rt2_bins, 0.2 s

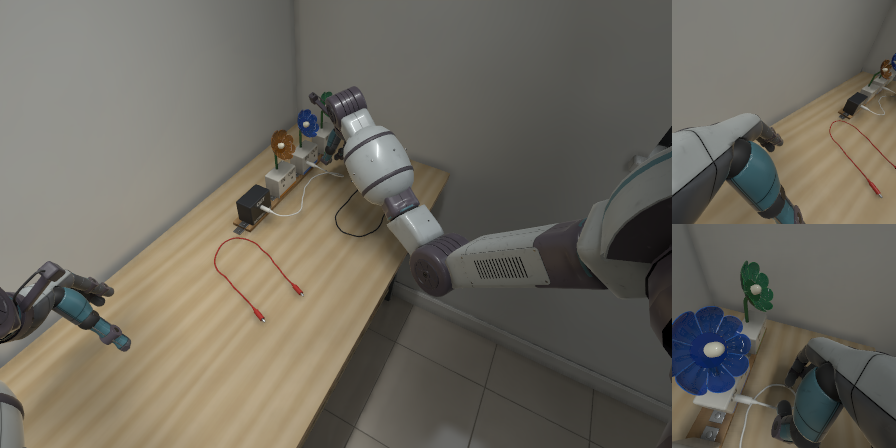R 750 -583 78, 29 23 -93, -16 -95 -28, 12, tips 24 36 133, 26 81 135, 9 54 92. L 804 132 180, -33 -33 -88, -90 38 20, 119, tips 22 14 152, 30 -130 154, 6 -130 154. Base. Camera 309 264 795, 31 -62 -72, -88 -48 4

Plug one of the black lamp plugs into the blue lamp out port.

0 115 123 133 117 128 76 230 128 128 128 128 128 128 128 128 128 128 128 128 128 128 128 0 128 128 128 128 128 128 128 128 128 128 128 128
